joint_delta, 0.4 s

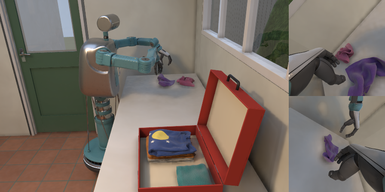R joints 89 22 -82 103 66 -63 26, 487 37 162, 0 0 -100, 55 84 0, 37, tips 15 21 124, 21 73 126, 4 73 126. L joints 95 55 -84 104 64 -64 42, 579 246 179, -1 0 -100, -98 20 1, 41, tips 15 -19 125, 21 -75 125, 4 -75 126. Torso joints 260. Base. Camera 309 -1892 749, 3 92 -38, 100 -5 -5

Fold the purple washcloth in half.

R481411477353560564336499t500500501i500500500m500500500 L484487490444470518523501t500499500i500500500m500500500 B500500500
